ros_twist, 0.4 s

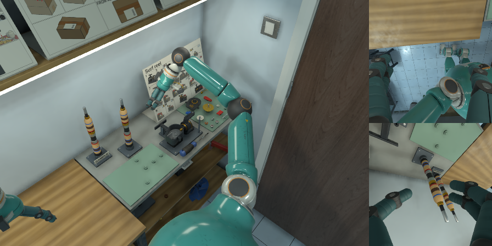R 615 -264 273, 20 50 -84, -68 69 25, 60, tips 0 -39 137, 12 38 138, -12 38 138. L 293 328 396, 0 0 -100, 0 -100 0, 126, tips 0 75 145, 12 -74 147, -12 -74 147. Base. Camera -176 228 1058, 55 -46 -70, -64 -77 1

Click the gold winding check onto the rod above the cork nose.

finished: true
